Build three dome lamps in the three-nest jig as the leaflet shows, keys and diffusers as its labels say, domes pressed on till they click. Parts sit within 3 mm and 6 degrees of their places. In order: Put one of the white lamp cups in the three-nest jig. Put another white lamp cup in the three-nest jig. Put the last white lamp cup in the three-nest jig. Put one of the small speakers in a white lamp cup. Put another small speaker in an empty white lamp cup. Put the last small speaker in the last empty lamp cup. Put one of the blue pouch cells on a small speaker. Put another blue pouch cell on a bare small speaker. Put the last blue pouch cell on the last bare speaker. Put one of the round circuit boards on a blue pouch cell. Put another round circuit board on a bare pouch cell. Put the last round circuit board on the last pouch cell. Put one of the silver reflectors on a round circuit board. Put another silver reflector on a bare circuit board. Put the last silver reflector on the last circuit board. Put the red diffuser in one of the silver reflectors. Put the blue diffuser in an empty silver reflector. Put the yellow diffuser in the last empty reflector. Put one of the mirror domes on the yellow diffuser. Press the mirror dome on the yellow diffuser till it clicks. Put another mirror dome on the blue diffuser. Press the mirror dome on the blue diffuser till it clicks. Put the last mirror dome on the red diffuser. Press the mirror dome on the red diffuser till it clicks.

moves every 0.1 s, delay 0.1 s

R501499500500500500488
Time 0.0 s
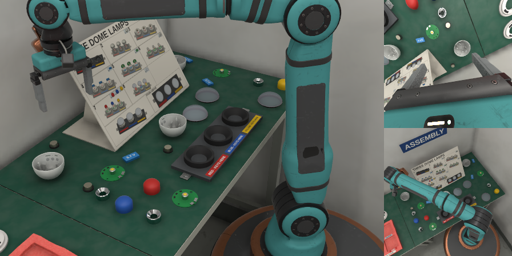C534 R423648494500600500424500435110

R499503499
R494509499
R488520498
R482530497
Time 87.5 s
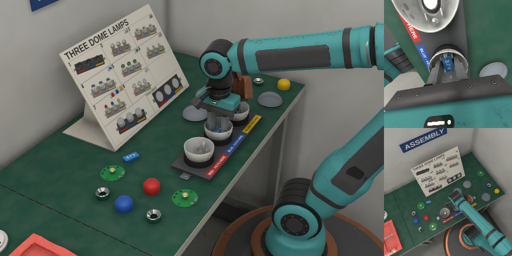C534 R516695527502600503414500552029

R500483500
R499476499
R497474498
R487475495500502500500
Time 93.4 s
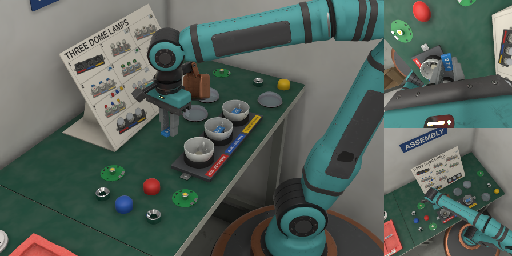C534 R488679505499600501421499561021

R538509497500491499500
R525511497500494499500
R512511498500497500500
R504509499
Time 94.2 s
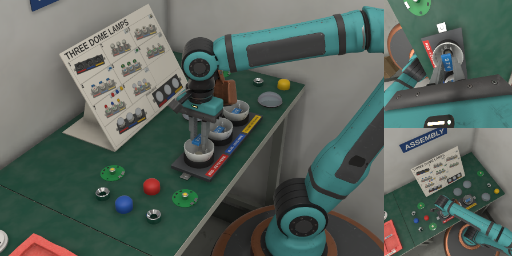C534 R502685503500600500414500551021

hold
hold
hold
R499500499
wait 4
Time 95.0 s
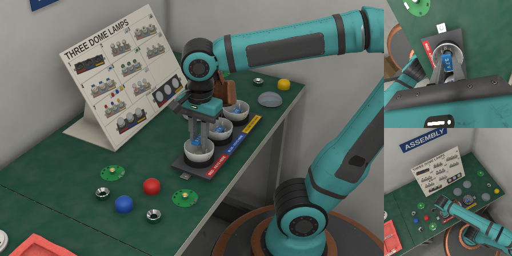C534 R501685503500600500414500551021

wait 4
R501505500501499499500
R501512500502498499500
R501519500
R501521500
R501518500
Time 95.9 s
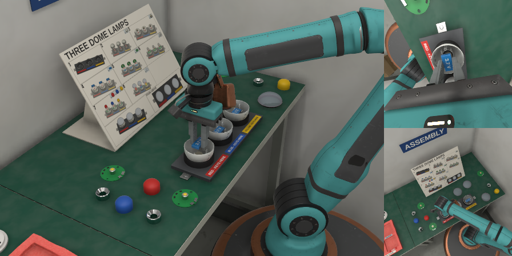C534 R502689503501600501413500549021

R501514500
R500509499
R500509499
hold
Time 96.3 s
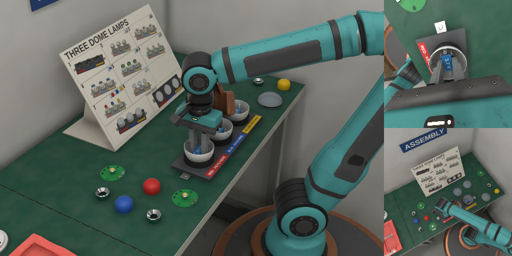C534 R502694504501600501413500550021

hold
hold
hold
R501504500
R501506500
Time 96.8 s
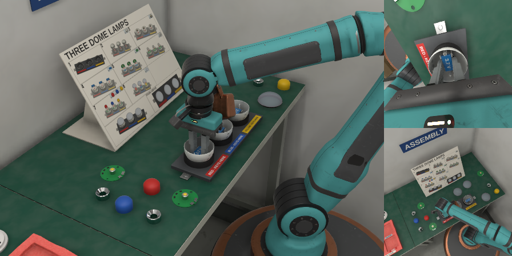C534 R502695503501600501413500549021

hold
hold
R500503500
R500501500
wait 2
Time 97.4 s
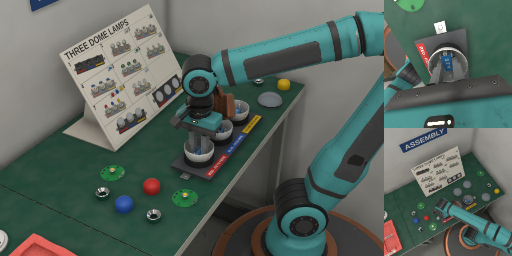C534 R502695504501600501413500549021

R500501499501500500510
R501501499501500500508
hold
R500499500
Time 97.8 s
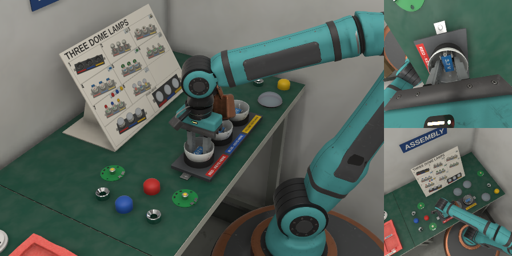C534 R502696503501600502413500550029

R500497500
R500492500
R500484499
R500476498
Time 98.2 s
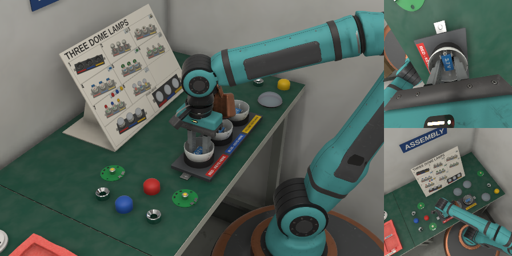C534 R502693504501600502413500549029

R500472496500499500500
R498474488500497500500
R495479477499494500500
R491486463499490500500
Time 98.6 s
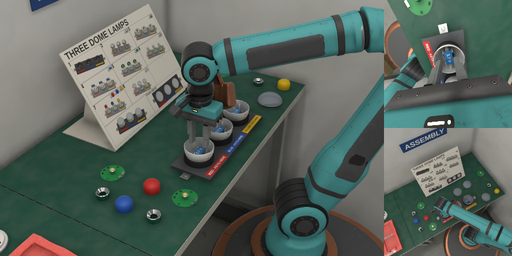C534 R501684500500600502412499547029

R488491452499487500500
R486496444499485500500
R486498442499484500500
R487502446498485500500
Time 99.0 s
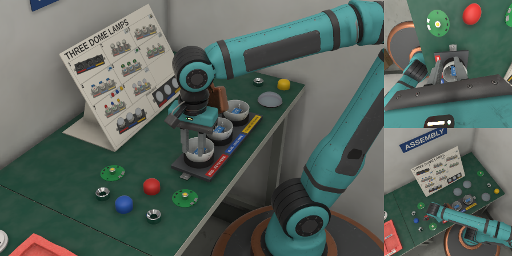C534 R496682482500600502405500531029

R489503454498488500500
R492507466498491500500
R495510478499494500500
R498511489
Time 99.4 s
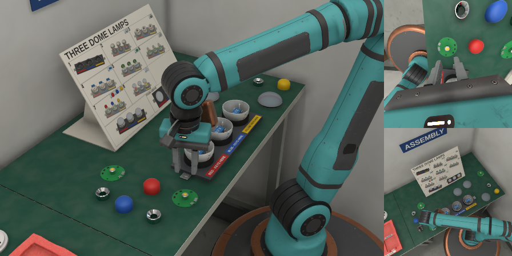C534 R493684469500600500402500519029

R500510495
R501506498
R501503499
hold
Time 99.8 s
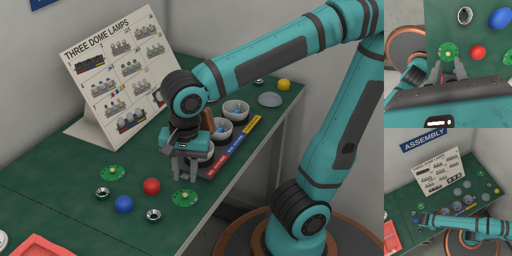C534 R493687468500600500402500518029

hold
hold
R500508499
R500517499
R500528499
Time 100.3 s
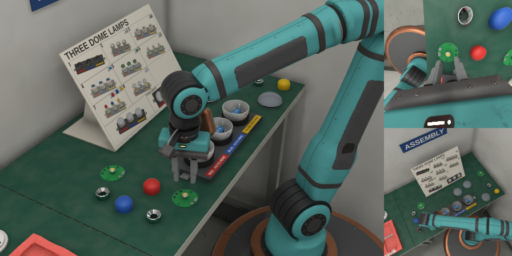C534 R493690468500600500402500518029

R501533500
R501529500
R501521500
R501510499
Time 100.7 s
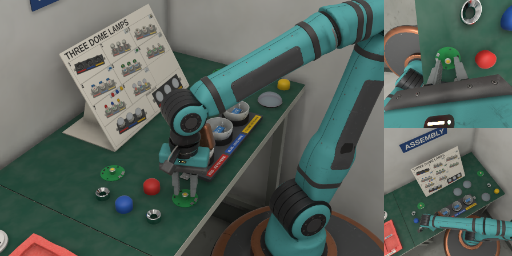C534 R492700468500600500402500518029

hold
hold
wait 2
R500499500500500501481
hold
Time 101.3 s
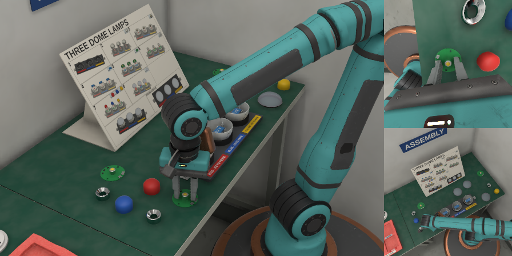C534 R493701468500600500402500518029

hold
hold
R501498499
R501492499500500500494
R501484500500500500504
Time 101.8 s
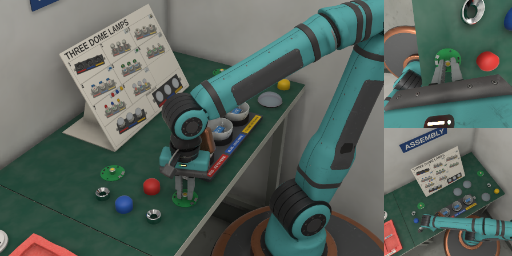C534 R493701468500600500402500518015

R501472502
R502463507
R504457516500499500500
R507457527500498499500
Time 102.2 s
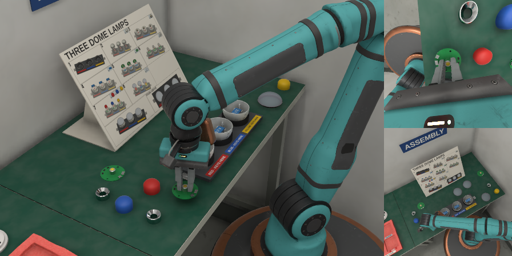C534 R493691469499600500402500518015

R511464538500497500500
R513474547501496500500
R514487553501496500500
R514495555501496500500
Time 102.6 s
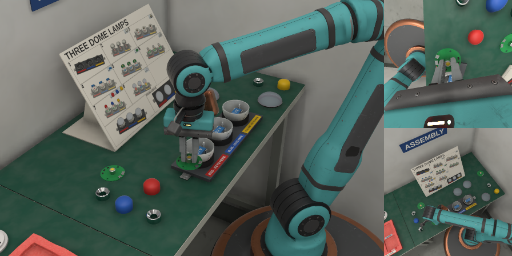C534 R497679483500600499401500514015

R513501550501496500500
R511504542
R507508529502498500500
R504511518
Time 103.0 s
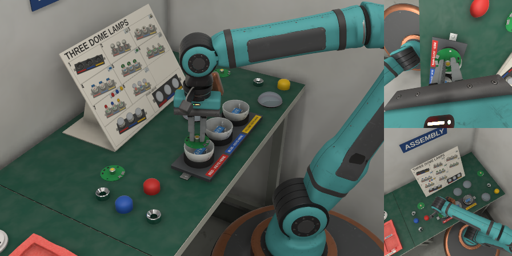C534 R501679500500600499400500510015

R501512508501499500500
R500510503
R500506500
hold
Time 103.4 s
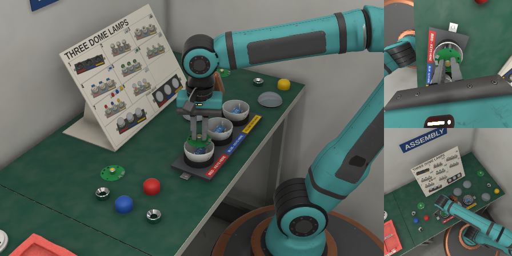C534 R502683503500600500400500509015

hold
hold
R500506499
R500512500
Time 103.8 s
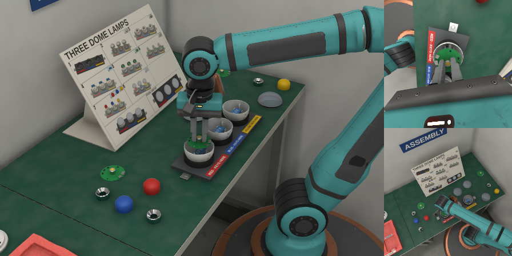C534 R502684503500600500400500509015

R500515500
R500513500
R500510499
R500509499
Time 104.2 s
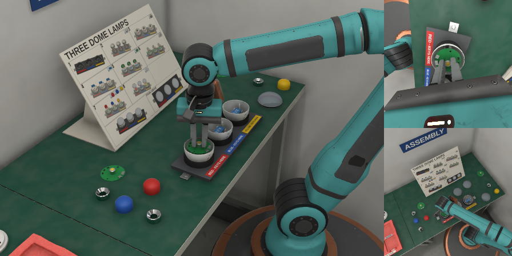C534 R502689504500600500400500509015

hold
hold
hold
R501500499500500500510
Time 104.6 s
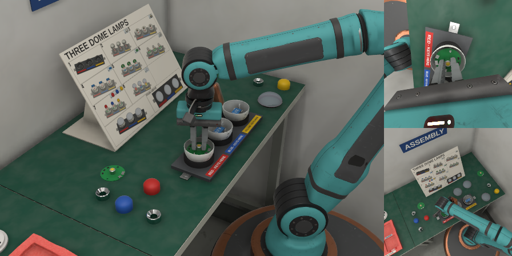C534 R502691503500600500400500509015

R501500499500500500505
hold
R500499500
R500495500
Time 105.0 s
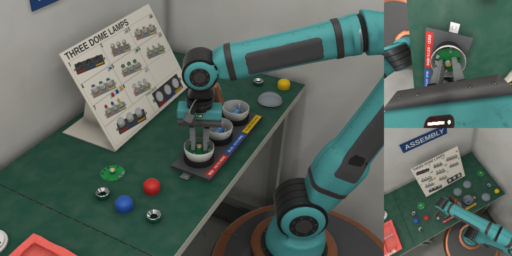C534 R502691503500600500400500509020

R500489500
R495483498500499500500
R488480497500497500500
R475481494500494500500
